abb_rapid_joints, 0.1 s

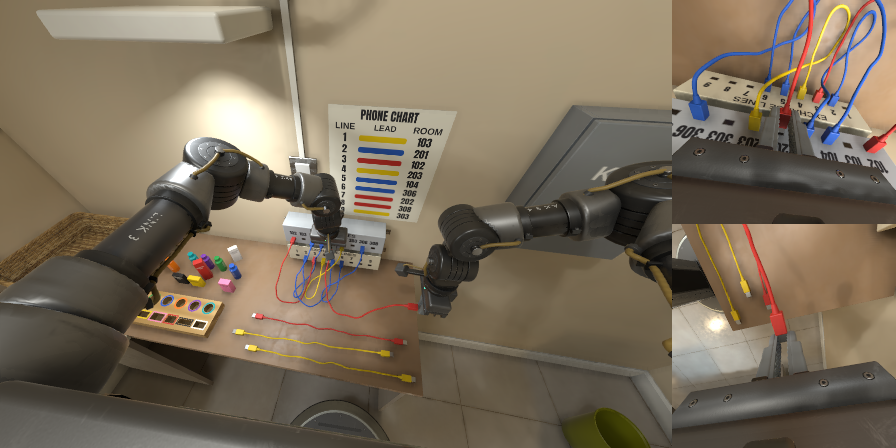R joints 93 26 -116 121 -68 -10 95, 416 -189 987, 0 0 -100, 100 -5 0, 10. L joints 90 6 -120 76 -56 -5 -20, 608 86 952, 22 -2 -98, 5 100 -1, 14. Torso joints 873. Base. Camera 131 10 1571, 69 9 -72, 12 -99 0
T_ROB_R: MoveAbsJ [93.0,26.4,-115.5,121.1,-67.7,-9.9,94.8], vmax, fine, tool0;
T_ROB_R: g_MoveTo 10.4;
T_ROB_L: MoveAbsJ [89.9,5.8,-120.3,76.4,-55.7,-5.0,-20.1], vmax, fine, tool0;
T_ROB_L: g_MoveTo 13.7;
Set_torso [873.4];
Set_base [0.0,0.0,0.0];

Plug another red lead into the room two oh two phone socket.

T_ROB_R: MoveAbsJ [93.0,26.4,-115.5,120.7,-67.6,-9.8,94.4], vmax, fine, tool0;
T_ROB_R: g_MoveTo 0.4;
T_ROB_L: MoveAbsJ [89.5,4.7,-120.7,72.2,-55.2,-3.0,-22.4], vmax, fine, tool0;
T_ROB_L: g_MoveTo 0.0;
Set_base [0.1,0.0,0.0];
